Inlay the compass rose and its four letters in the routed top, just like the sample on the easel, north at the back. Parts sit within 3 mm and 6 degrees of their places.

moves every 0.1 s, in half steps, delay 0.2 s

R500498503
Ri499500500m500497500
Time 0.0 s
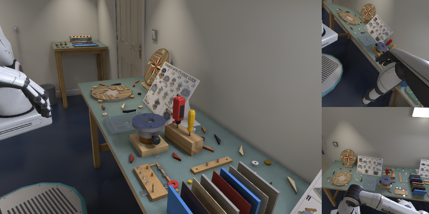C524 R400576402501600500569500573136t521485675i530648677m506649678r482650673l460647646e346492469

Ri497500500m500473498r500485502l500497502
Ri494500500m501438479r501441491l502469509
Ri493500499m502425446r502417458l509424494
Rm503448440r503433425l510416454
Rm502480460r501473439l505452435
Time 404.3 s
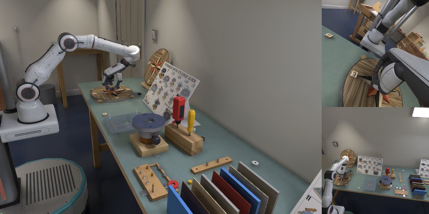C524 R424636625491600498406490467000t524557655i527575657m509561604r486557592l469555584e371554594

R499498498m500500496r500500496l501501496
R499494498m500500495r500500496l500500496
R499488498m500500496r500501496l500501497
R493480507m500501497l500501498
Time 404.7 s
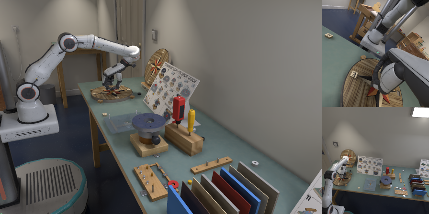C524 R424636625490600497406490467000t524557655i526574657m509562602r486557591l470556582e371554594

R485478518m500500498r500501498
R478482528i501498499l501500499
R475492534
R477498530
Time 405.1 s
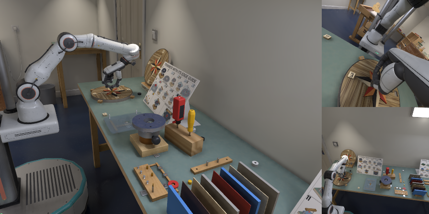C524 R422633627490600497406490467000t524557655i527574657m509562598r486558587l469557579e370554594

R485498520t500502499
R491498509
hold
Ri500499499
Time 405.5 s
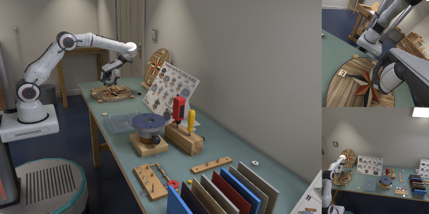C524 R418632633491600497406490467000t524557655i527574657m509562597r486558587l470557578e368553596

Rt500501499
hold
R501498494502498499500t500499499i500501499m500500501l500500501
R503498493502494496500t500493500i499508500m500500503r500500503l500499502
R506498488503486493500t500487502i498514500m500502505r500499507l500498506
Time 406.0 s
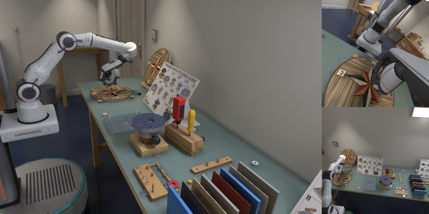C524 R418632634490600497406490467000t524556654i527575657m509562597r486558587l470557578e368553596

R510498483503478493500t500488501i498514501m500502505
R516500477505468489500t500493500m500500503
R522502472507462485500t500498499i499503500m500499502
R523506470510458486500m500499502
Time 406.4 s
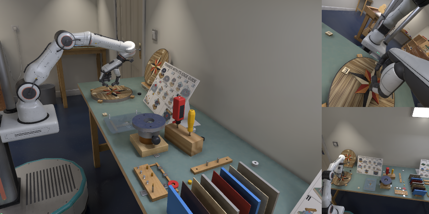C524 R420632631495600499411495455012t524544655i525589657m509564603r486557593l469555584e366552596

R523512467510458486500
R521518471509462489500
R517522479509472491500
R510524486505482494500
